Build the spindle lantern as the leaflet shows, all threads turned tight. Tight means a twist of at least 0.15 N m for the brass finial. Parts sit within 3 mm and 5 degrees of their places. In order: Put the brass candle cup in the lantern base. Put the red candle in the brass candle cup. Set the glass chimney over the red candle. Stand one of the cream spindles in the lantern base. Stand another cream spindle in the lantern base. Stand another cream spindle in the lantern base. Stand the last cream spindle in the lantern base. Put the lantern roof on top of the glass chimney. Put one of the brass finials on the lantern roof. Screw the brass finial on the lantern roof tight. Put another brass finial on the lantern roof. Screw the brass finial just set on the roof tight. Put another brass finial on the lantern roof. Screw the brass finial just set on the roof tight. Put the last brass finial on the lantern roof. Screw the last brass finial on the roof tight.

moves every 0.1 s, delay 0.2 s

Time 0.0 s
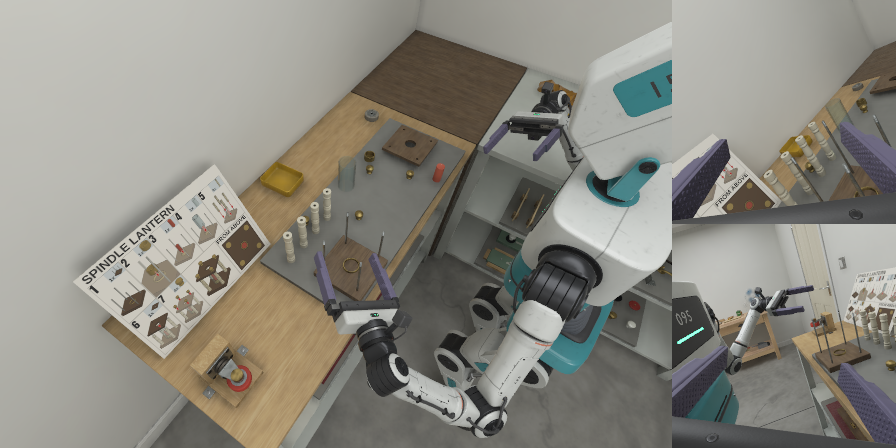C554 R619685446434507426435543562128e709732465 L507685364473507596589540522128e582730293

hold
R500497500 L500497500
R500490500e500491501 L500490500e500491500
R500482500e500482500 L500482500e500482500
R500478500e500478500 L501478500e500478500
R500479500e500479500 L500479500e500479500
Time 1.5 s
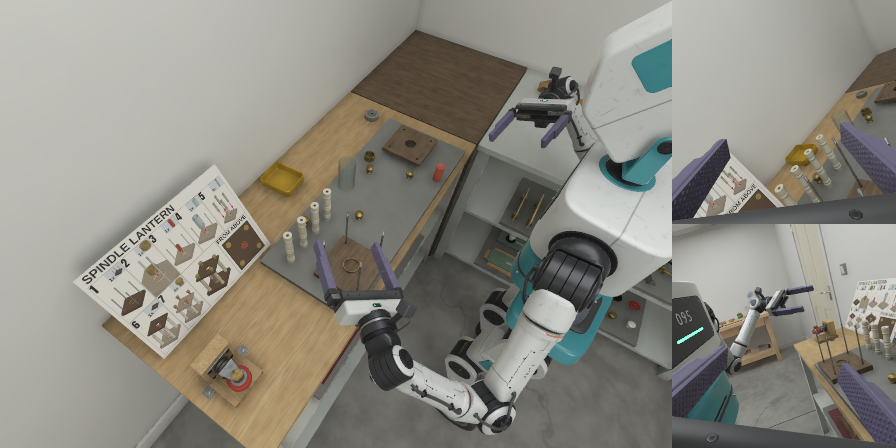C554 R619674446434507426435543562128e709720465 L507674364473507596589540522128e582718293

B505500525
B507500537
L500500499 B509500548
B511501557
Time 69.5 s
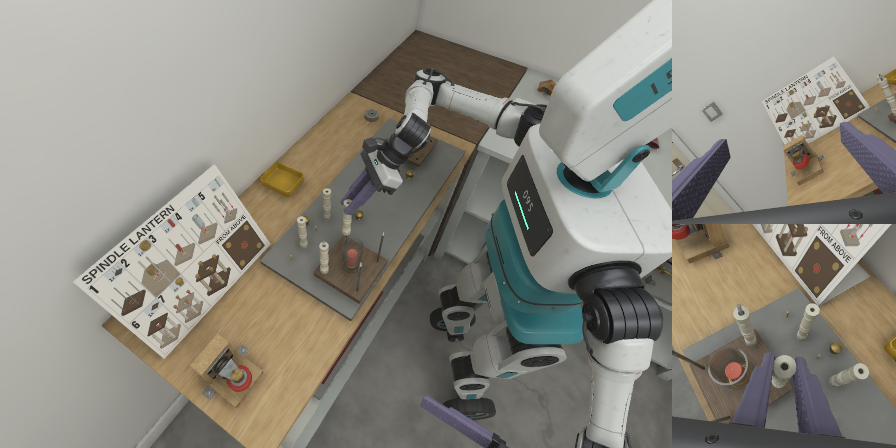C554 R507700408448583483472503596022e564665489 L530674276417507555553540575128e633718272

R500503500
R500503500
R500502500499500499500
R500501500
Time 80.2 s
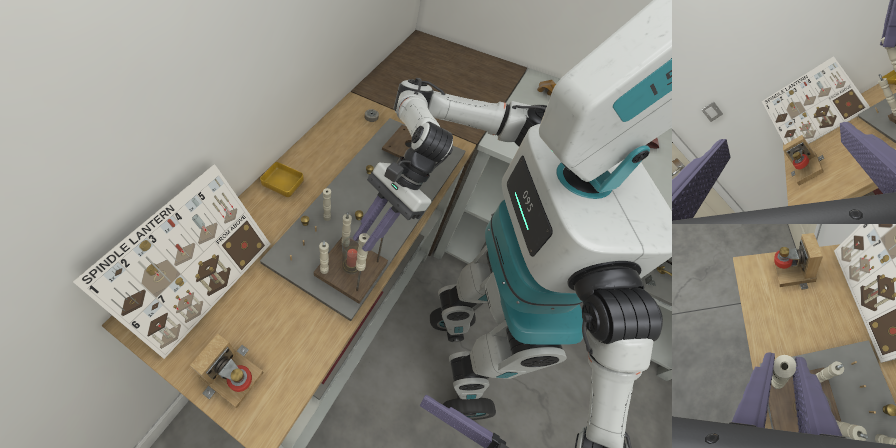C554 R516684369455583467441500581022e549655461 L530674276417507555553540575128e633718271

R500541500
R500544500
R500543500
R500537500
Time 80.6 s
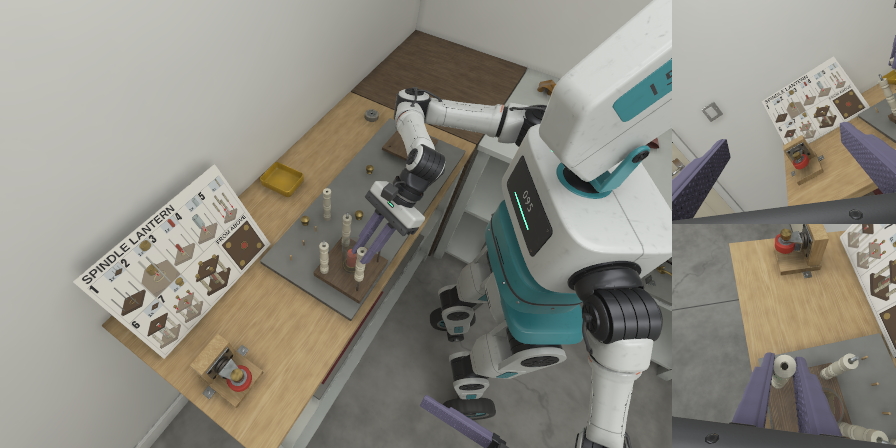C554 R515701369455583467441500581022e550665464 L530674276417507555553540575128e633718271

R500530500
R500519500
R500510500
R500505500
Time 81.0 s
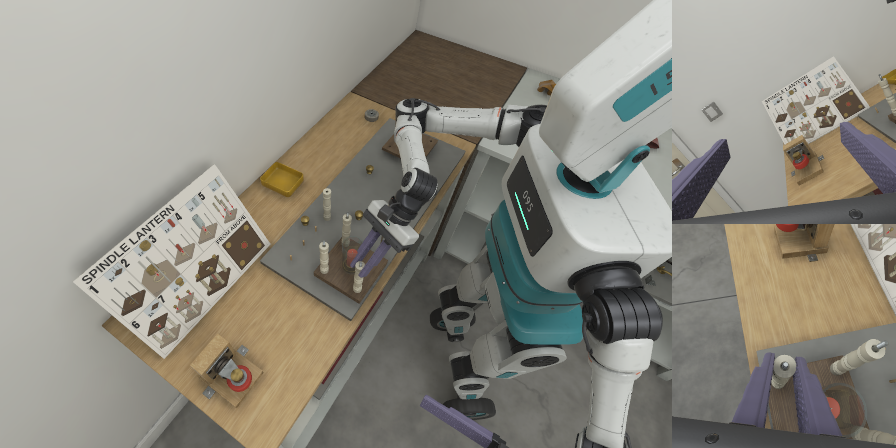C554 R515714369455583467441500581022e552672465 L530674276417507555553540575128e633718271

hold
hold
R500501500500500500517
hold
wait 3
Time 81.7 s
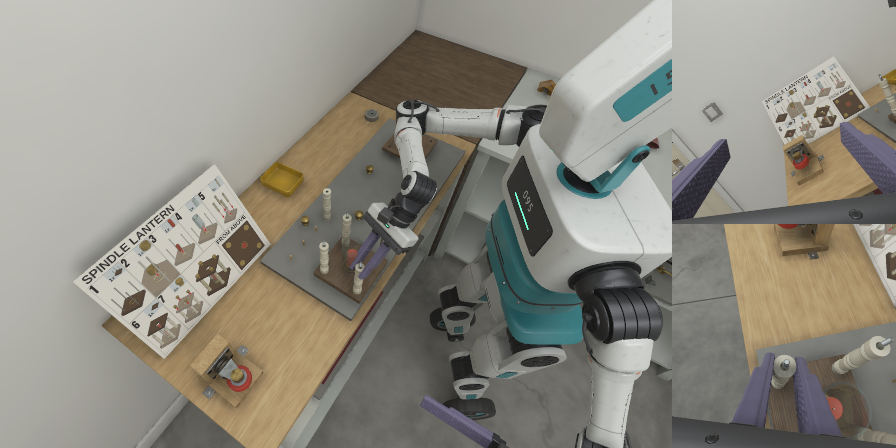C554 R515715369455583467441500581030e552673465 L530674276417507555553540575128e633718271

hold
R500495500e499494501
R500488500
R500478502
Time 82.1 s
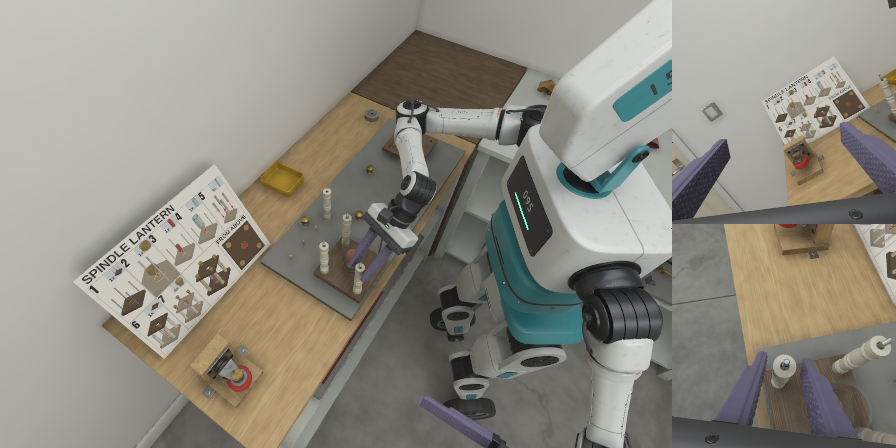C554 R515715369455583467441500581039e552672465 L530674276417507555553540575128e633718271

R499467505500501500500
R495467515500503500500
R490476528500506500500
R485486540500509499506
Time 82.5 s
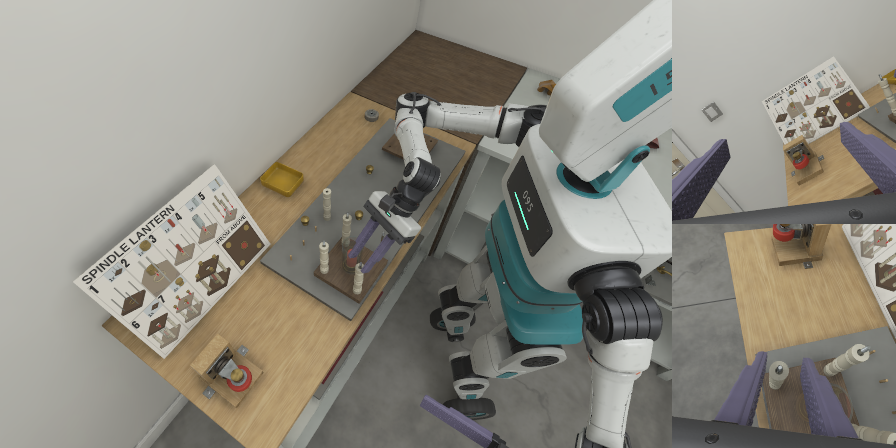C554 R514702372454583468443500582039e551665467 L530674275417507555553540575128e633718271

R483493548501511499500
R482497552501512500500
R482499553500512500500
R481500553500512499500
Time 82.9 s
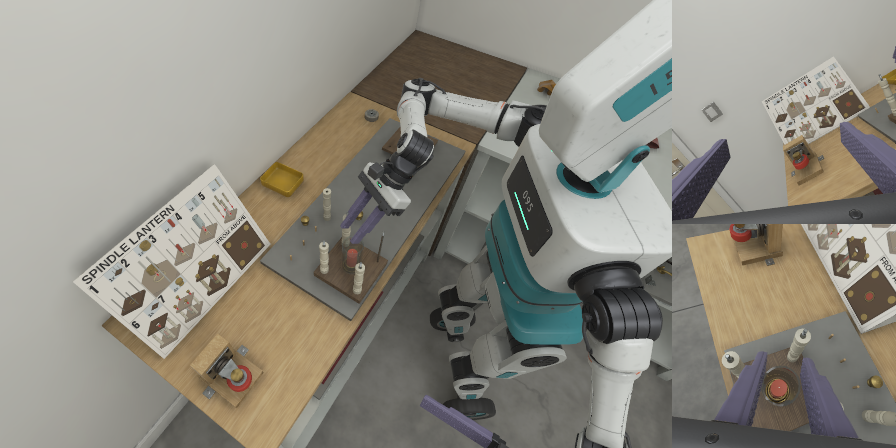C554 R507698392450583476456500590040e557663479 L530674276417507555553540575128e633718271

R481501552501512499500
R482505551501512500500e519498524
R483510551501512500500
R484514547500511500500
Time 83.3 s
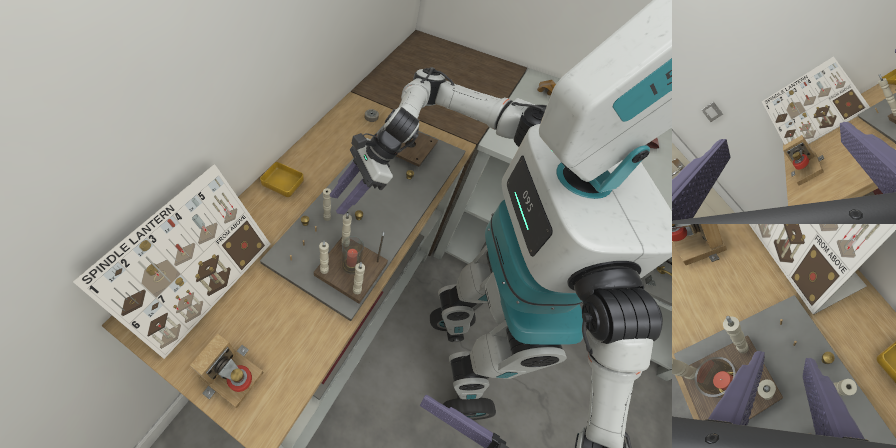C554 R500699416447584485473500596045e566663491 L530674276417507555553540575128e633718271

R486518540500510500500
R490519529501507500500
R494515517501504500500
R497509507500502500500
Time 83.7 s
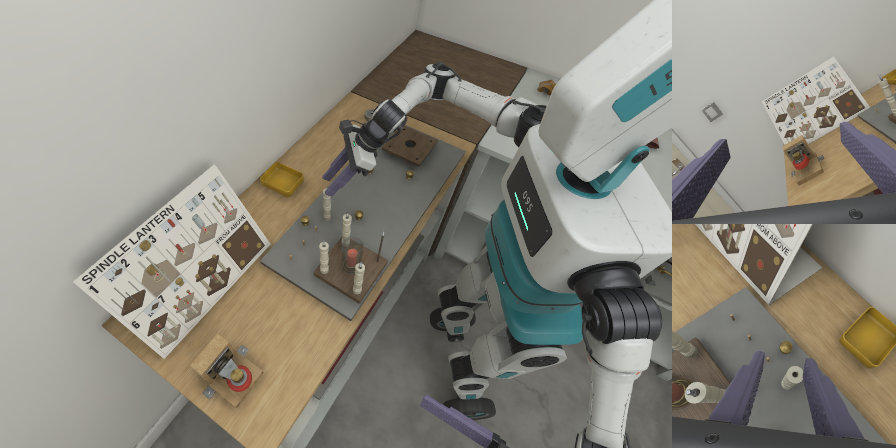C554 R494706433446584493487500599045e573666498 L530674276417507555553540575128e633718271

R499504503
hold
hold
hold
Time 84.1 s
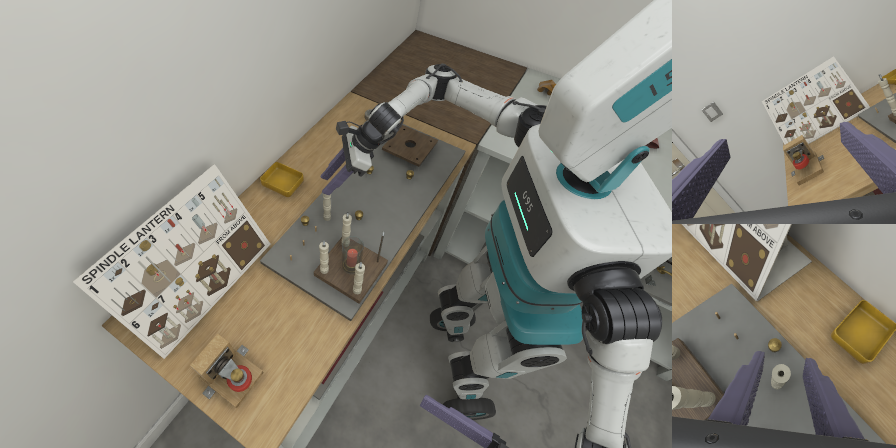C554 R493709435446584494489500599045e574667498 L530674276417507555553540575128e633718271

R500506499
R500512499
R500519500
R500523500
R501521500
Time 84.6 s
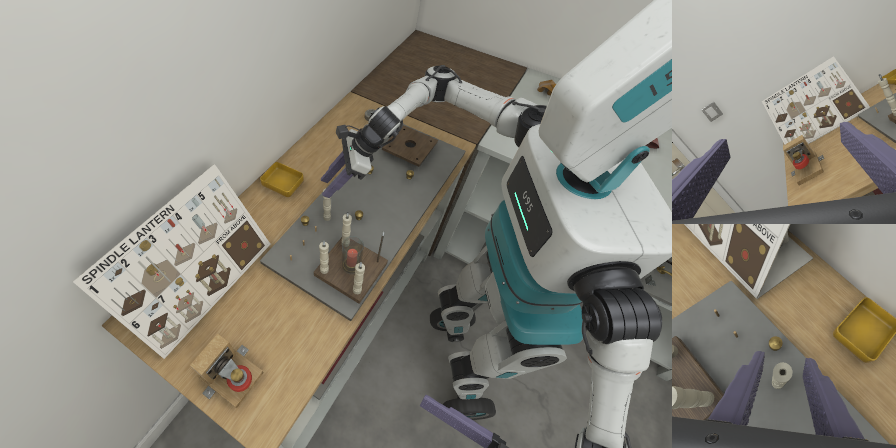C554 R493714435446584494489500599045e574669498 L530674276417507555553540575128e633718271

R501514500
R500507500
hold
hold
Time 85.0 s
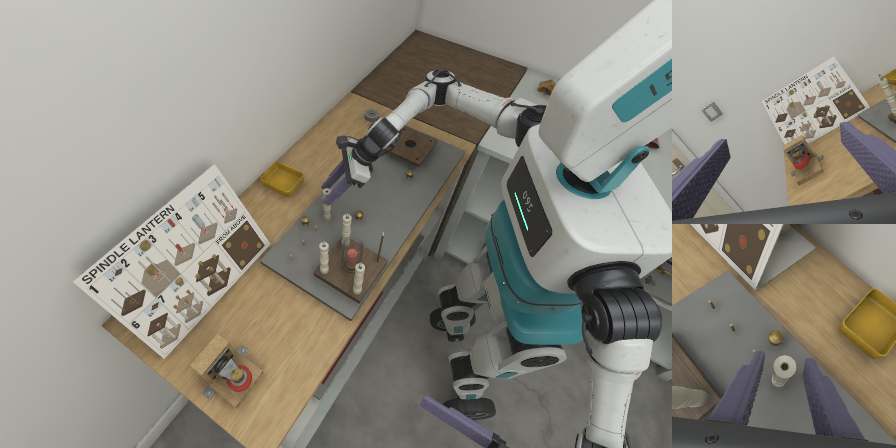C554 R493720435446584494489500599045e575671499 L530674276417507555553540575128e633718271

hold
R500500500500500500463
hold
hold
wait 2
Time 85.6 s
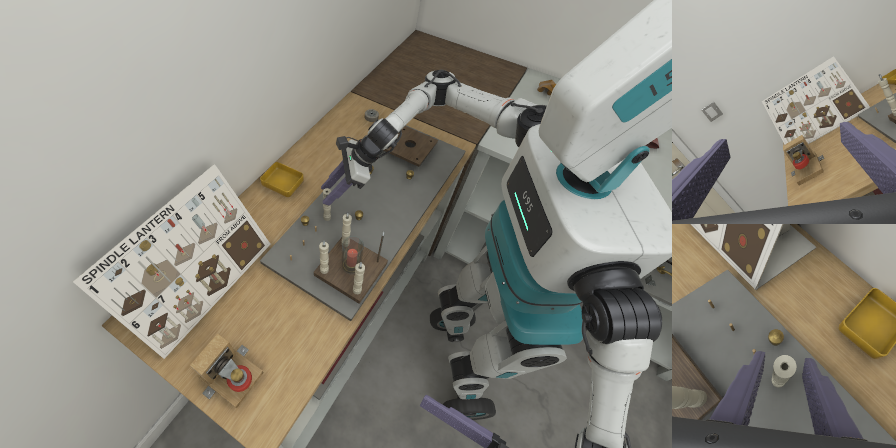C554 R493721435446584494489500599024e575672499 L530674276417507555553540575128e633718271

hold
R500495500
R500485500
R502472498500499500500
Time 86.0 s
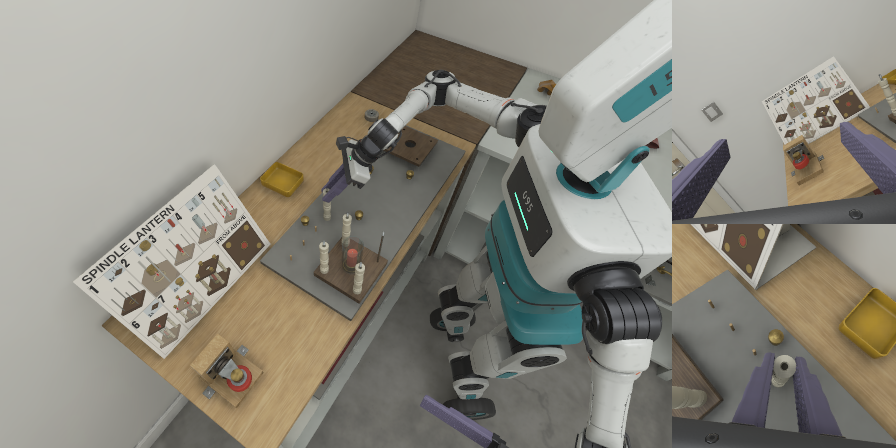C554 R493720435446584494489500599022e575671499 L530674276417507555553540575128e633718271

R504460494500498500500e495482499
R510454488500495499500
R516453482501492499500
R520456477500489500500
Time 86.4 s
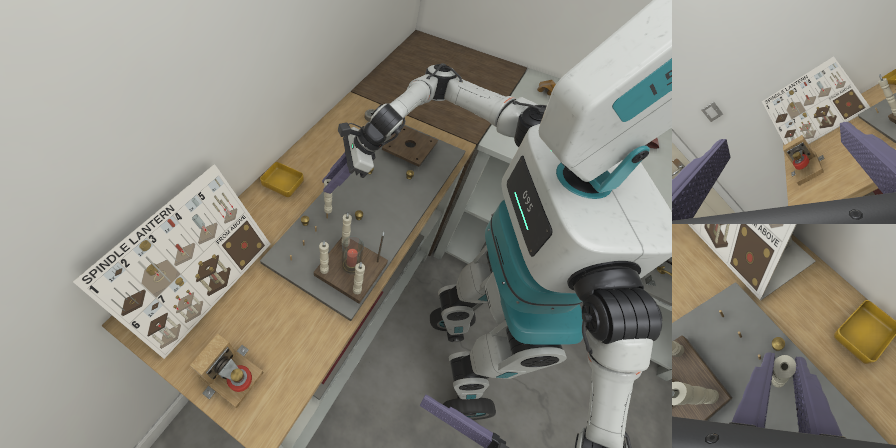C554 R496704432447584492485500599022e573665498 L530674276417507555553540575128e633718271

R523458474500488500500
R525463471500488500500
R529469466500488500500
R532474463500488500500
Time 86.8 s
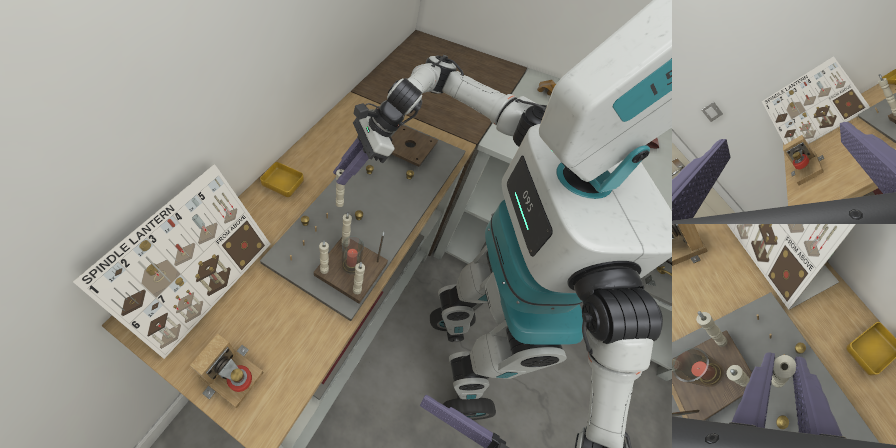C554 R505685421448584483468500595022e570657495 L530674276417507555553540575128e633718271

R533477462500488499500
R534478462500489499500
R534479462500489499500
R530486466499489500500e490485483
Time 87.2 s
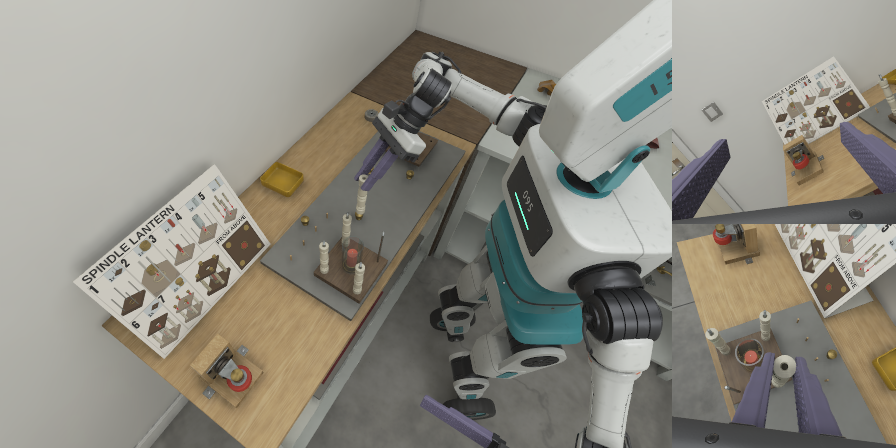C554 R520674404452584474452499588022e563651488 L530674276417507555553540575128e633718271

R524498473499491500500e493493488
R515508484500495500500
R506514493500498500500
R501512498
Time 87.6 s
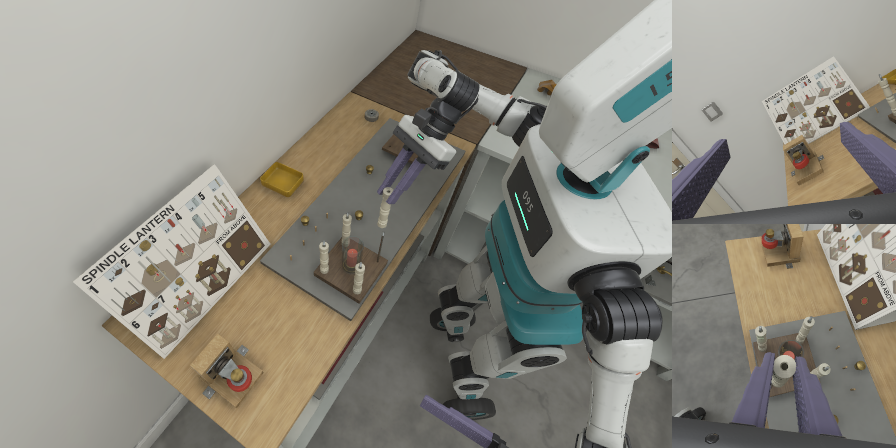C554 R530672392456584469441499581022e559648482 L530674276417507555553540575128e633718271

R500506500
hold
hold
hold
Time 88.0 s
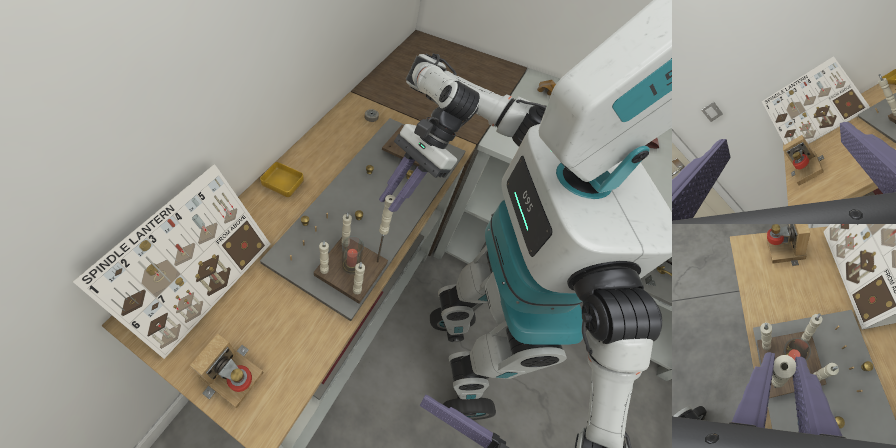C554 R531676392456584468441500581022e559650482 L530674276417507555553540575128e633718271

R500501500
R500503500
R500506500
R500508500
R500510500
R500509500
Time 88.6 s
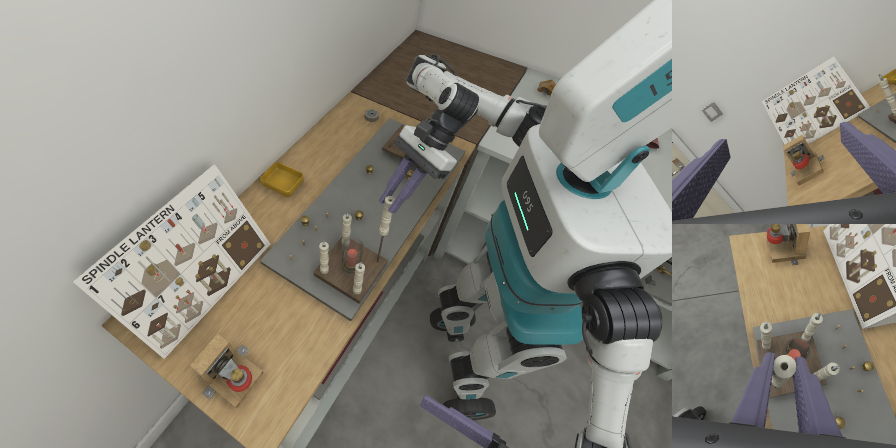C554 R531677392456584468441500581022e559651482 L530674276417507555553540575128e633718271

R500507500
R500506500
hold
hold
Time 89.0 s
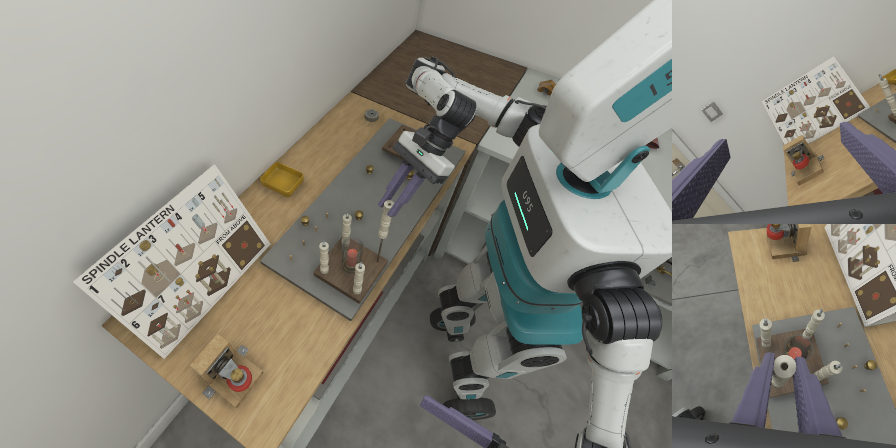C554 R531681392456584468441500581022e560653483 L530674276417507555553540575128e633718271

hold
R501511500
R500523500
R500534501
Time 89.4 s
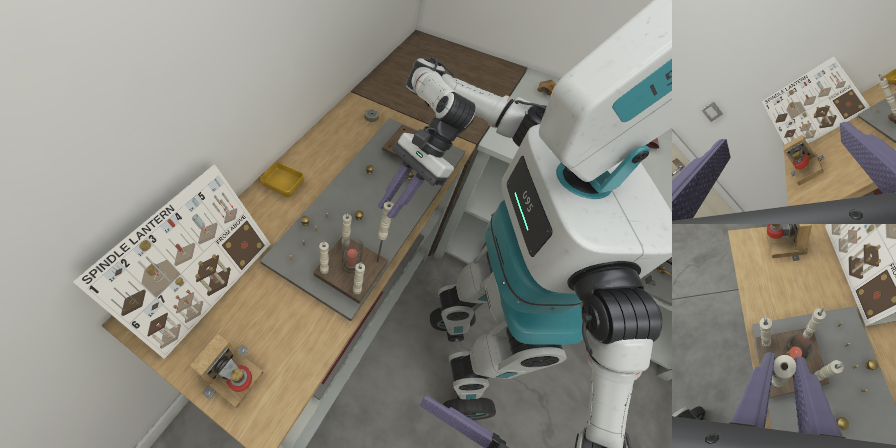C554 R531682392456584468441500581022e560654483 L530674276417507555553540575128e633718271

R500541500
R500544500
R500543500
R500538501
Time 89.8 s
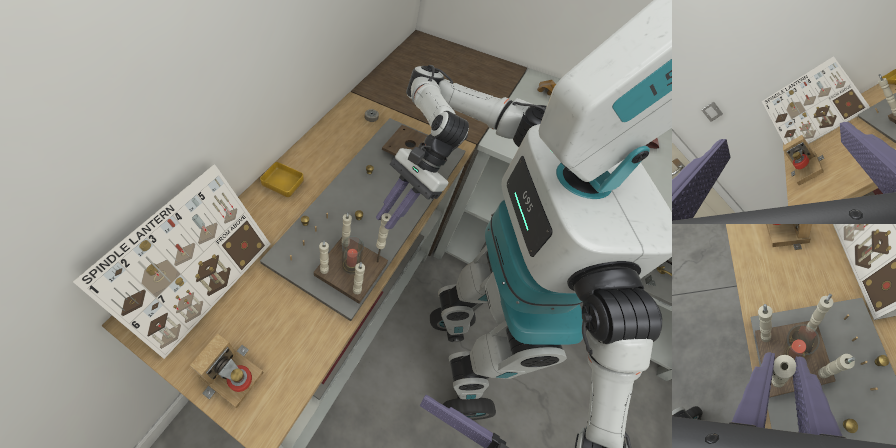C554 R531698392456584468441500581022e562664486 L530674276417507555553540575128e633718271

R501530500
R501519500
R500510500
R500504500
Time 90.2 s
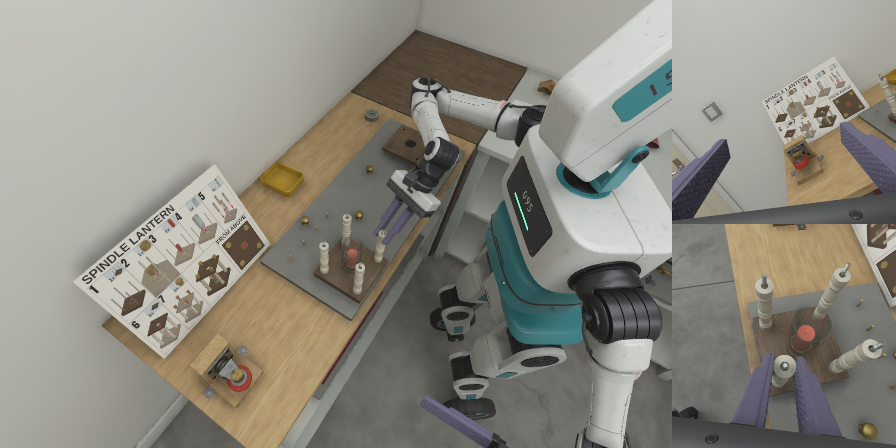C554 R531714392456584468441500581022e564672487 L530674276417507555553540575128e633718271

hold
hold
R500501500500500499517
hold
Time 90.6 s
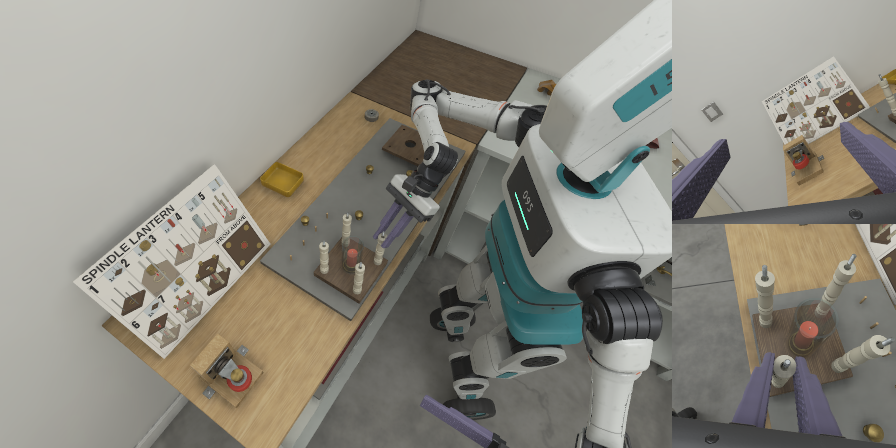C554 R531715392456584468441500581022e564672487 L530674276417507555553540575128e633718271

R500501500
hold
hold
hold
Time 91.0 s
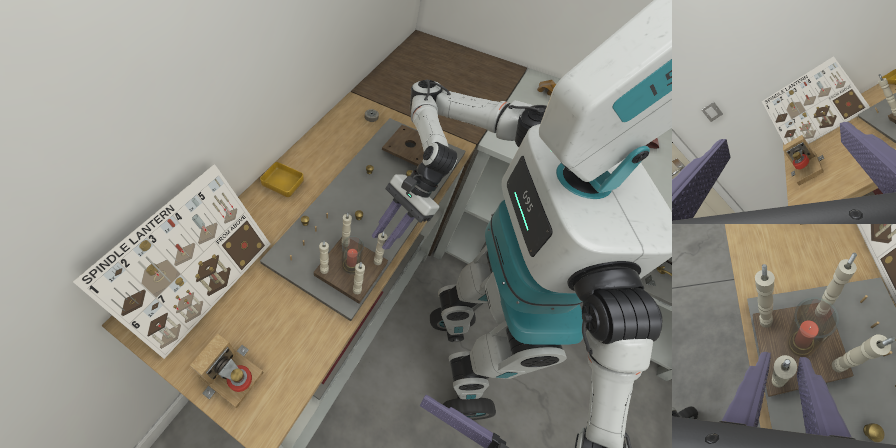C554 R531715392456584468441500581039e564672487 L530674276417507555553540575128e633718271

R500495500
R500486500e497489499
R500476502
R499467506500501500500
